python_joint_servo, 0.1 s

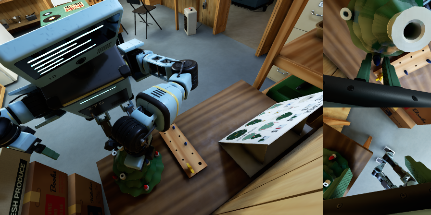R joints 157 60 -87 129 -54 104 -62, 333 -252 278, -1 -1 -100, -70 -71 1, 110. L joints 133 17 -86 84 103 -98 -69, 528 47 198, -2 -3 -100, -68 73 -1, 22. Torso joints 352. Base. Camera 746 67 727, -58 22 -78, 51 85 -13
right.servo_j([2.733, 1.051, -1.526, 2.252, -0.944, 1.820, -1.077])
right.gripper.move(0.110)
left.servo_j([2.321, 0.301, -1.498, 1.468, 1.790, -1.707, -1.196])
left.gripper.move(0.022)
torso.move(0.352)
base.move(0.000, 0.000, 0.000)

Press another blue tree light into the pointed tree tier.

right.servo_j([2.733, 1.052, -1.526, 2.253, -0.944, 1.820, -1.077])
left.servo_j([2.334, 0.297, -1.486, 1.456, 1.801, -1.724, -1.198])
left.gripper.move(0.027)
